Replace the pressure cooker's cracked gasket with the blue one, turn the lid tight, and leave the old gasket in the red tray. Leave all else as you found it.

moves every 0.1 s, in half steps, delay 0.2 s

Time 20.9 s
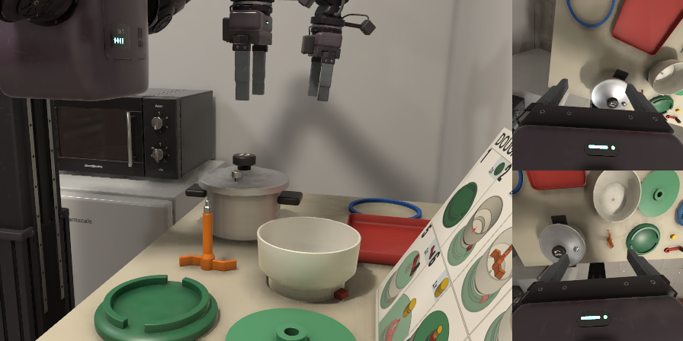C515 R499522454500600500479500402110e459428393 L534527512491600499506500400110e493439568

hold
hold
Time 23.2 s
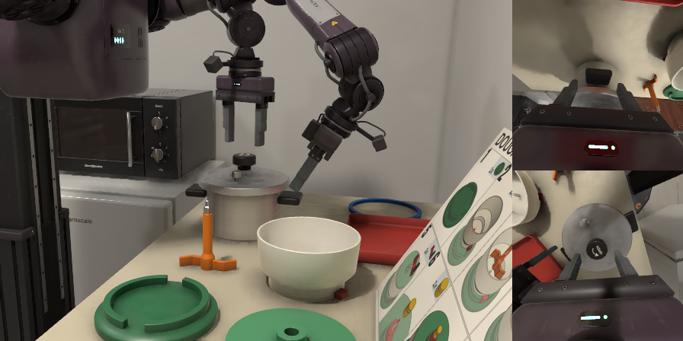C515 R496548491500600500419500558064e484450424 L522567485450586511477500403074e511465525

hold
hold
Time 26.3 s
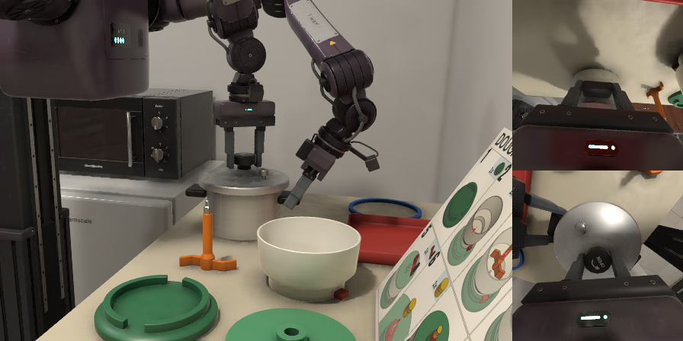C515 R496560491500600500415500448047e482445432 L519577486450586511477500403056e513471525

R498498499500442500500
hold
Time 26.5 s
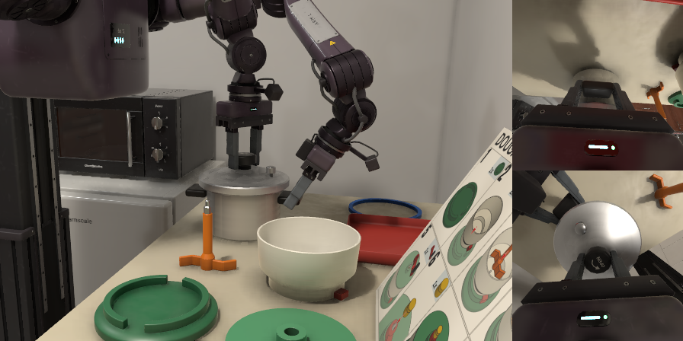C515 R496560491499600500449500414047e481443433 L519577486450586511477500403056e512471525

hold
hold
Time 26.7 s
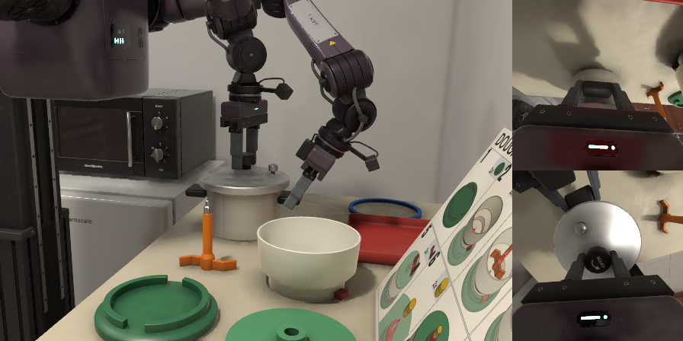C515 R496560491499600500456500410047e481443434 L519577486450586511477500403056e512471525

R498496499501480498500 L497498498501502498516
R498492499501462498500
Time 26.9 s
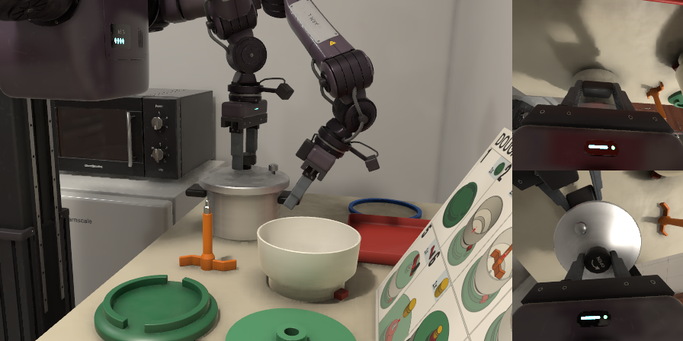C515 R496560491499600500456500410047e481443434 L519577486450586511477500403056e512471525

R497486501500464500500 L497498501
R497478498498476499500 L497498501500500500500
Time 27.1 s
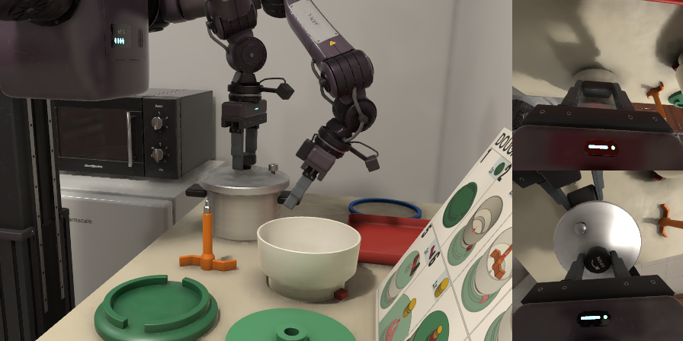C515 R496560491500600500470500405047e480442434 L519577485450586512477500403056e512471525

R493466488500488500500
R490458472 L498496499
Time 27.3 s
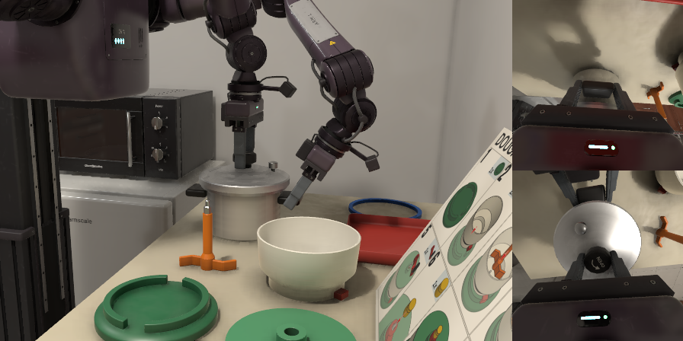C515 R496558491500600500479500402047e478440435 L519577486450586512477500403072e512471525

R479466441 L502476497
R470480414 L509454497499502497460
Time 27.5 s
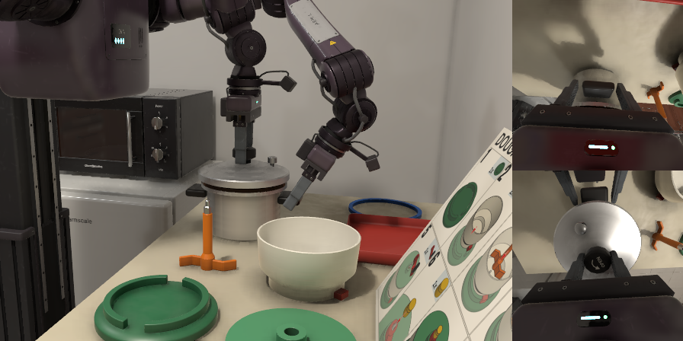C515 R495553489500600500481500402047e477436431 L520576486450586512477499403072e512471525

R466486402 L507438507498512489460
R465484403 L496434524494526480460
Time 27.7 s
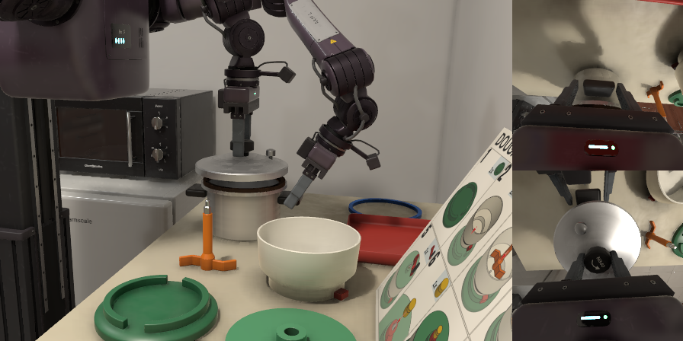C515 R493552482500600500481500402047e474433423 L521573486450586512476499403072e512468525

R466476409498500499500 L479450548486540467500e490450596
R468470417 L463468562479552458465e488480633
